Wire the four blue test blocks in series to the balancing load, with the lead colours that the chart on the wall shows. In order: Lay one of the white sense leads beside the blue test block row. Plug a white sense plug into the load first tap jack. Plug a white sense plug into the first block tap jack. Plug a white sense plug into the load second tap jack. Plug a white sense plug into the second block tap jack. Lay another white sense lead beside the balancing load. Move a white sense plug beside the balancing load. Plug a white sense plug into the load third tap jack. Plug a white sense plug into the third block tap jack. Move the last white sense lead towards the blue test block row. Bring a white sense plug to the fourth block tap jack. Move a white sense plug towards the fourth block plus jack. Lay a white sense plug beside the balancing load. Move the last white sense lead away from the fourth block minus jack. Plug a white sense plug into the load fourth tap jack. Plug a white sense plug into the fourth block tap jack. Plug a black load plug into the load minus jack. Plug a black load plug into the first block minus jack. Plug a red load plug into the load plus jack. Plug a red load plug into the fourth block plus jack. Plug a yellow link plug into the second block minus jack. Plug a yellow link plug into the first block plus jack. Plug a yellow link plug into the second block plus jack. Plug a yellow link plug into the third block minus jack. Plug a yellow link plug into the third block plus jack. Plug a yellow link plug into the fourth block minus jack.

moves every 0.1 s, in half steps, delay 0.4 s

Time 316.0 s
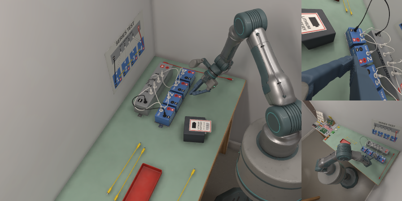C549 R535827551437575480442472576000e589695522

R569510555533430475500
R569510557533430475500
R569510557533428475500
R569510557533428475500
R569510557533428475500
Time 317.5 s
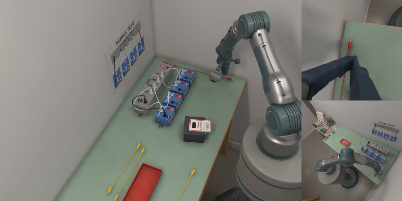C549 R590838602513595528455531416000e595701528

R501500496
hold
R501498496
hold
hold
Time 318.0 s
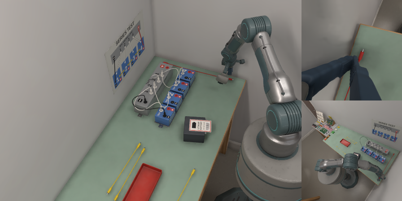C549 R598847610514594532461535415000e599710533

R499498496
hold
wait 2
R503514497
R504530499
R504532501
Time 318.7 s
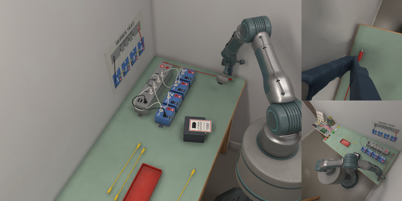C549 R598847610514594532461535415000e599710533

R503522503
R502510500
R501506496
R498504491
R497504487
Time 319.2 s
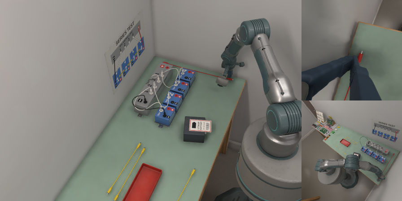C549 R598853611514594532461535415000e599715535

R493504478
R489504471
R483506459
R480508448
R478510443
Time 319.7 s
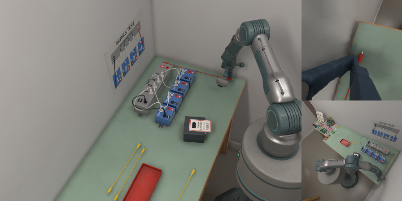C549 R598853610514594532461535415000e599716535

R478508445
R478504445
R480498448
R489492467
R498488489
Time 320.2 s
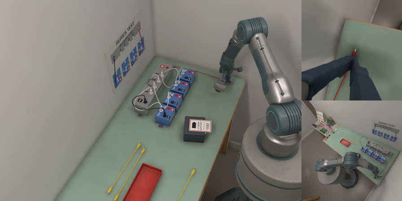C549 R593854600514594532461535415000e595712533

R504478501
R504468499500498500500
R500458492500490498500
R497458487497480493500
R495466486495460486500
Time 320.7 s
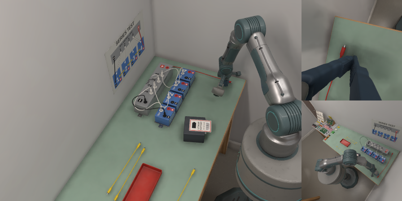C549 R590853593514594532461535415000e592708531

R496480489492442480500
R498488491491430475500
R500490492490426473500
R500488492490424473500
R500488492490424473500
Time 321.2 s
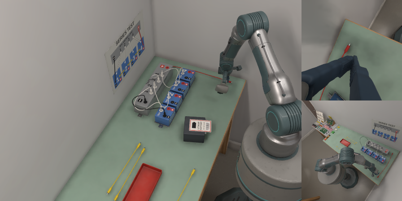C549 R590844591514594533482535408000e592701527

R498490491490426473500
R498490491490426473526
R498490491490424473500
R500490490490424471500
R498492489490426471500
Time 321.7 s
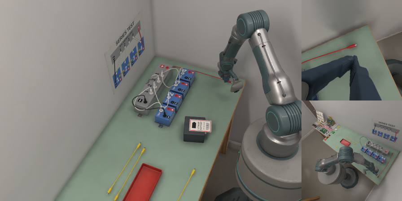C549 R589842590514593534551522417000e592698526

R498490489490426473500
R498490491488426472500
R498490489488426472500
R496492489490424471500
R498492489490424471500
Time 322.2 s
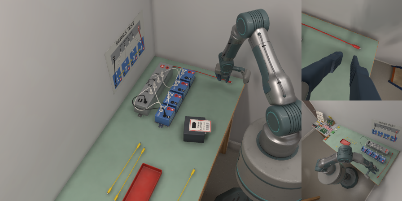C549 R589840588515593535594497467026e591696524

R499494487488426472500
R499494487488426472500
R498498489488426472500
R500504492490430473500
R501514494491442477500
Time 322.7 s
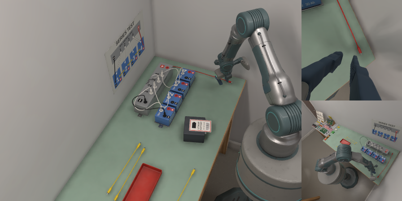C549 R588839586515592535590472535026e590694523

R502524499492454484500
R505536505494474490500
R506540508
R505526505
hold
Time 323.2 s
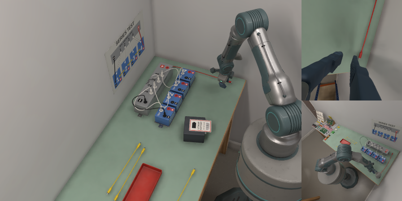C549 R588841585515592535546462580026e590695523

R501496496502500500500
hold
hold
R501478502503510505474
R503460505506522510500
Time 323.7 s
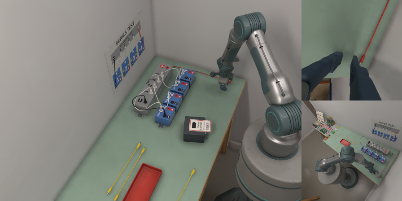C549 R588847587515593535539462584026e589701527

R504460507509542514500
R504476507511560521500
R504488509512570526500
R505490512512574528500
R505488512512576528500
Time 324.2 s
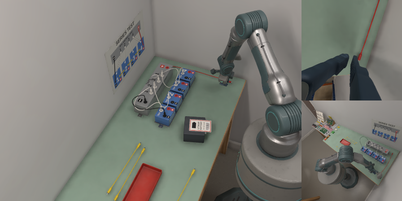C549 R589842588515592536549462578000e590698525

R506490510512576528500
R506490510514574526500
R507492512514574526500
R507492512514576528500
R508492510512576528500
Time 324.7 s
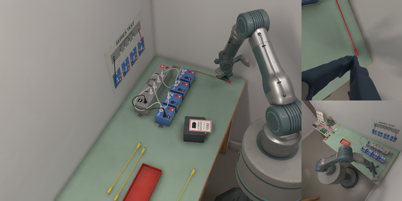C549 R590840591516592535593474527000e591697525

R506492510512576528500
R505492512512574528500
R505496512514574528500
R507496512514574528500
R505496512512576528500
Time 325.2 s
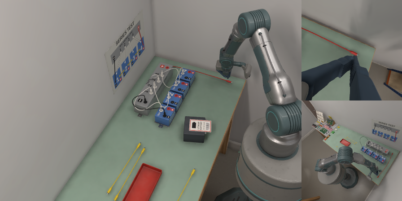C549 R592838595517592535591499459000e593697525

R505498512512576528500
R505500512512576528500
R508502510512574528500
R508502510512574528500
R507506512510570525500
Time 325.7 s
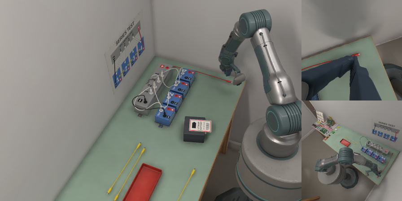C549 R593837599517593534542524413000e594698526

R507514514509560523500
R507524514506546518500
R507534514504526509500
R507538512
R505526505
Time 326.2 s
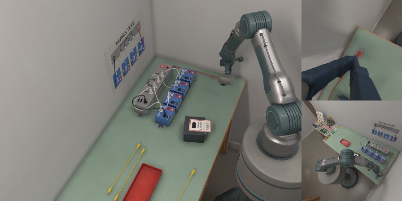C549 R595839603516593532474535410000e596701528

hold
hold
R501496496500500500500
hold
hold
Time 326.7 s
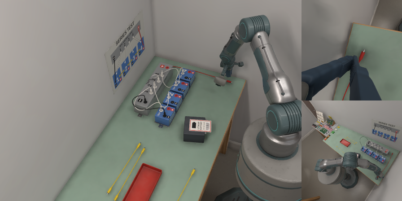C549 R596847606515594531458535416000e597709532

R503514497
R505530497
R506534499
R503520503
R502510500
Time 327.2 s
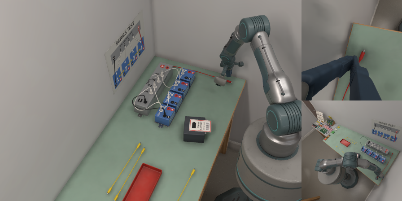C549 R596847606515594531458535416000e597709532

R500504498
R496500489
R492498482
R489496477
R489500471
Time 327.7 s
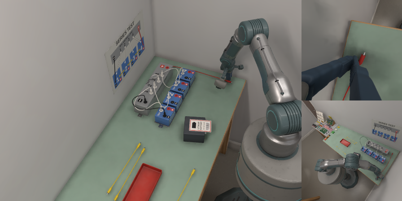C549 R597854607515594531458535416000e597714534

R485504459
R478506447
R475510441
R478508445
R489500469
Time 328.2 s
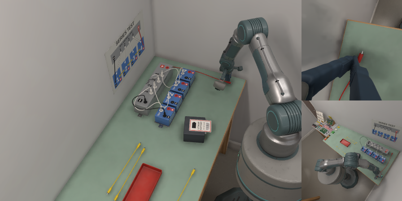C549 R595853603515594532458535417000e595712533

R498490489
R504478499
R502468499
R499458494500492498500
R497456487497480493500
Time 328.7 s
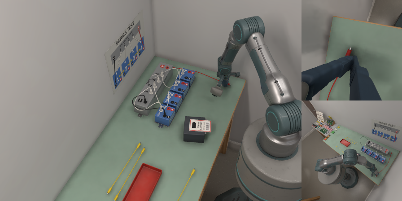C549 R589854592515594532458535416000e591709531

R495466486495460486500
R496478491491442479500
R498488491489430477500
R499488494490426475500
R500490492490424473500
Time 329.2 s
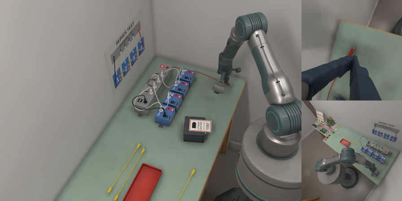C549 R589845592515594532467535412000e591702528

R498488491488424472500
R496490491488424472500
R498490491488424472526
R498490491488424472500
R498490491490426475500
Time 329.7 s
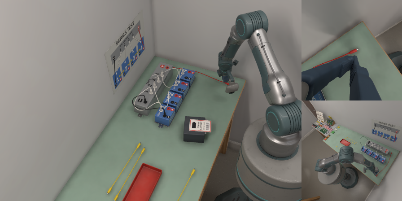C549 R589843590516593533534526410000e591699526

R498490491490426475500
R498492489488424472500
R498490489488424472500
R496492489488426472500
R498490491488426472500
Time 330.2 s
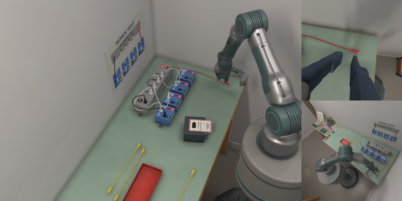C549 R588841589515593534587503451026e590697524

R498492489488424472500
R498492489488424472500
R497496487488426472500
R496500489488428472500
R498504491488430474500
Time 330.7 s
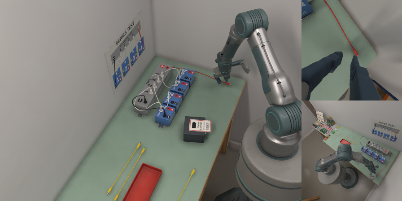C549 R587839587516593534596477518026e590695523

R501514496489440477500
R504524499492454484500
R505536503496474491500
R506538508
R505526505
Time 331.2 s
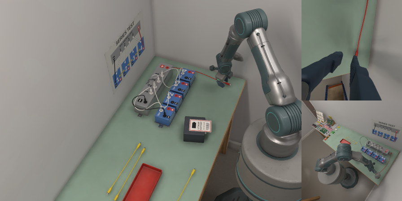C549 R586839585516593534557463573026e589695522

hold
R500496498
hold
R500496498500502500474
R503488503503512503500
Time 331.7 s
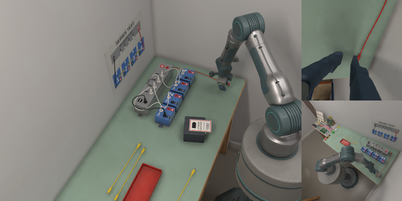C549 R587848587517592534542462582026e588702526

R504478507506526508500
R506478508509542514500
R509486506510556519500
R509492506509566521500
R506492508509570521500
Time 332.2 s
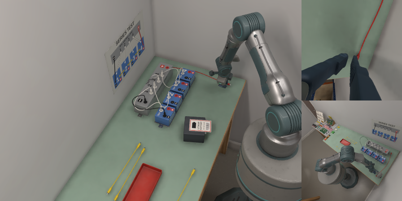C549 R588846588517592535547461579000e588701526

R505492505511572521500
R505494505511572521500
R507494506511570521500
R507494506511570521500
R507494506511570521500
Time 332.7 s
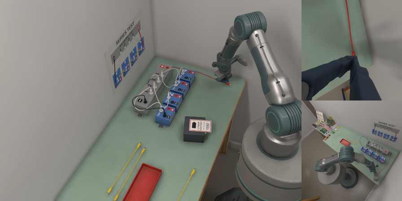C549 R589843590519593532587469539000e590700526

R505494505511572521500
R505494505509572521500
R504494507509570521500
R506496508509570521500
R507496506509572521500
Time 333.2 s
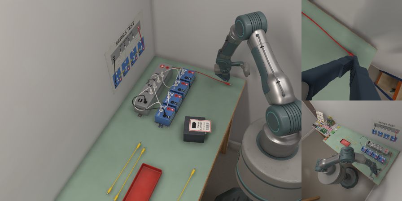C549 R591843593520593529596487475000e590701527

R507494506509572521500
R505494505509570521500
R504496507509570521500
R504498507508572520500
R505498505506572520500
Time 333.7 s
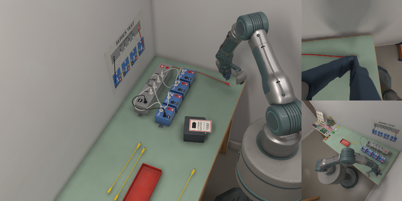C549 R592842595520595524561507421000e592702528

R505498505506570520500
R505500505506570520500
R504502507506568520500
R506504508505560515500
R506506510503548513500
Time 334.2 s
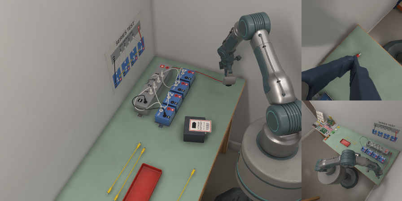C549 R593842597516597519498519402000e595703529

R506518510502530509500
R506528508501514504500
R505520503
R502504500
R500496498
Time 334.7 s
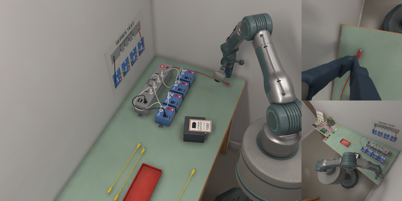C549 R595844600510598515446518418000e598706531

hold
hold
hold
R500496498
hold
hold
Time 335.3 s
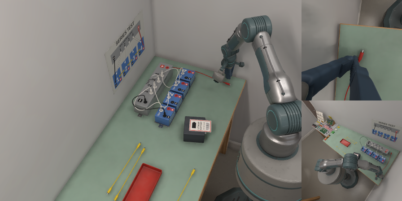C549 R595848601510598515443518420000e599710533

R500514498
R500530500
R500538500
R500528498
R496514491
R489502479
R478498464
R468498451
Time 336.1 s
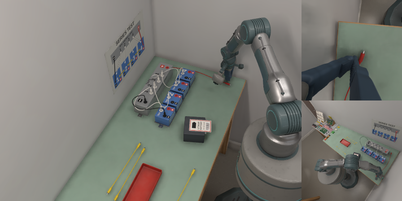C549 R595853602510598515443518420000e599714535

R461500439
R457506432
R459512431
R464510436
R471508442
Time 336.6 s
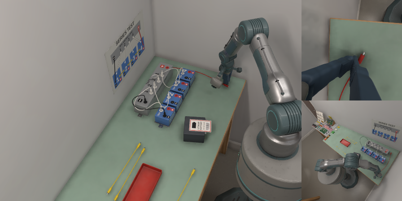C549 R591854597510598516443519420000e596712533

R475498459
R490496481
R504496501
R515498516
R516496520
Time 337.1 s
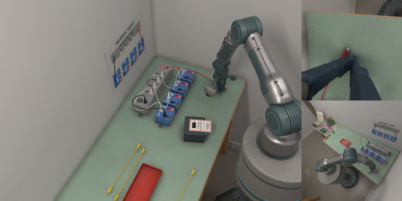C549 R581855581510598515443518420000e587708529

R517496523
R519496523
R517494523
R514488518
R510478511
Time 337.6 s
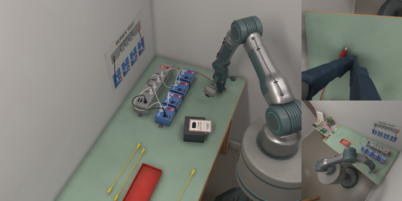C549 R581855582510598515443518419000e588708529

R505468505
R500458498500490498500
R497454493499476496500
R498464491496454489500
R497478493495436485500
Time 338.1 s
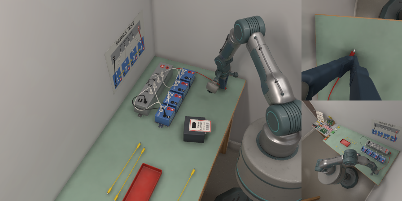C549 R585853588510598515443518419000e591708531

R497486495494424482500
R499486496494420482500
R499486494492418480500
R500488492491418479500
R497488493491418479500
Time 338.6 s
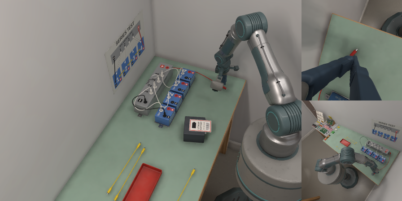C549 R585845587512598516471519406000e591701527

R499488494491418479526
R499488494491418477500
R498488491489418477500
R498490491489420477500
R497490493489420477500
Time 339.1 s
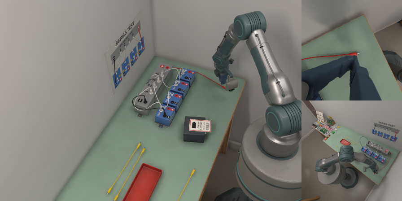C549 R584842586516597519545511411000e589699525

R498490491487420476500
R498490491487420476500
R498490491487420476500
R498492491486420474500
R498496489486422474500
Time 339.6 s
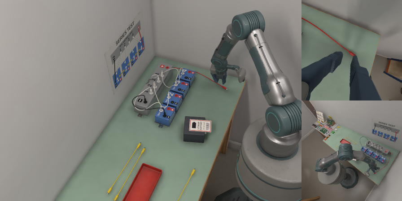C549 R584840585520595524593489465026e586697523

R500504492485426476500
R503512497487436478500
R506520501490450483500
R507532504494472490500
R509540506
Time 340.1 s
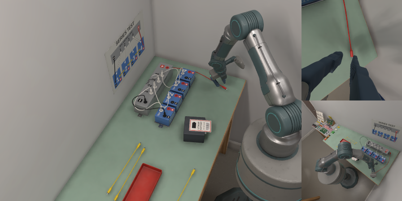C549 R583839583523593527587467537026e584696522

R507528504
hold
hold
R501496496500500500500
hold
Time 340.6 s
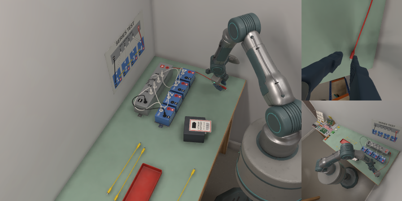C549 R584846584525593528563462568026e583702525

hold
R510518519500508500492
R516536535500514500500
R515540530500512500500
R509528514502504500496
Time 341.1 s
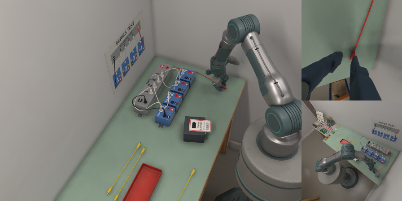C549 R585847584525593528563462568026e583703525

R505522503
R504522501
R504516499
R504512501500500500495
hold
